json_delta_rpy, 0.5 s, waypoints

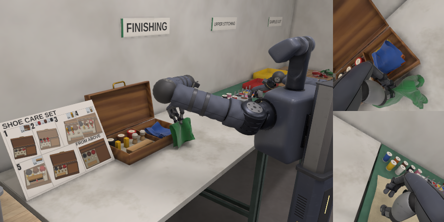R 547 -379 134, 8 9 -99, 99 9 9, 25, tips 15 27 124, 24 67 125, 6 67 125, -10 40 66, -22 39 59. L 514 220 132, -27 -8 -96, -92 -29 28, 0, tips 13 -36 125, 24 -48 125, 7 -51 126, -10 -43 56, -22 -42 51. Base. Camera -630 1065 680, 79 -52 -33, -55 -84 3

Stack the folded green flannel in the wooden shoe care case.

{"right": {"position": {"x": 0.2, "y": -0.1, "z": -0.2}, "thumb": {"thumb_x": -0.2, "thumb_y": -0.4, "thumb_z": 0.5}, "index": {"index_x": 0.0, "index_y": -0.2, "index_z": 0.0}, "middle": {"middle_x": 0.4, "middle_y": 0.3, "middle_z": 0.7}, "ring": {"ring_x": -0.3, "ring_y": 0.1, "ring_z": -0.1}, "little": {"little_x": 0.6, "little_y": 0.1, "little_z": -0.7}}, "left": {"position": {"x": 143.0, "y": 45.9, "z": -37.1}, "rotation": {"roll": 1.0, "pitch": -4.1, "yaw": 0.2}, "thumb": {"thumb_x": 7.4, "thumb_y": -42.5, "thumb_z": -22.0}, "index": {"index_x": -7.0, "index_y": 18.1, "index_z": -8.8}, "middle": {"middle_x": -3.7, "middle_y": 21.1, "middle_z": -13.1}, "ring": {"ring_x": -0.2, "ring_y": 0.5, "ring_z": -0.5}, "little": {"little_x": 0.5, "little_y": 0.7, "little_z": 0.2}}}
